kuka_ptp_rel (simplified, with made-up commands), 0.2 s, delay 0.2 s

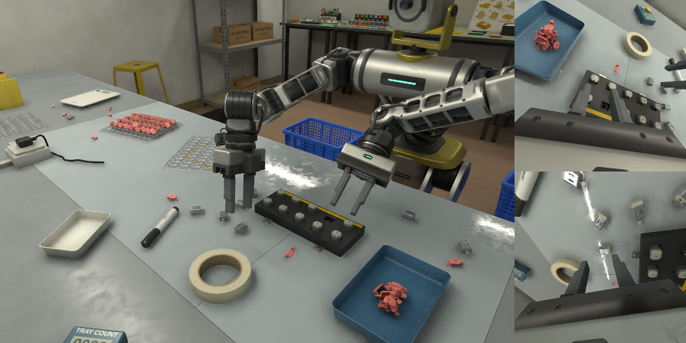R joints 73 15 -50 62 -123 92 123, 621 -105 65, 26 18 -95, -96 0 -27, 42. L joints 112 24 -120 122 46 -74 -55, 486 70 76, 76 1 -65, 15 -97 17, 34. Torso joints 242. Base. Camera 1046 352 486, -64 -60 -48, -68 73 -2

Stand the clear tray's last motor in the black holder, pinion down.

R: PTP_REL {A1 -0.57, A2 5.40, A3 1.39, A4 0.70, A5 2.09, A6 0.27, A7 -4.40}
L: PTP_REL {A1 -6.01, A2 -2.75, A3 6.64, A4 -7.03, A5 -0.25, A6 -1.94, A7 17.38}
